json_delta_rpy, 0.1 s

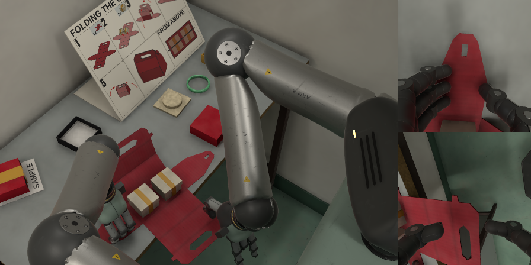R 358 -102 20, 42 -9 -91, -88 21 -43, 47, tips 0 -33 129, 23 103 129, 0 31 130, -23 101 130. L 580 37 20, 0 0 -100, 98 -22 0, 35, tips 0 27 145, 23 -25 147, 0 -25 146, -23 -25 146. Base. Camera 101 373 1089, 34 -51 -79, -83 -55 0

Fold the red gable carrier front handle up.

{"right": {"position": {"x": 4.7, "y": -1.2, "z": -8.1}}, "left": {"position": {"x": 0.1, "y": 0.3, "z": -0.1}, "grip": 0.26}}
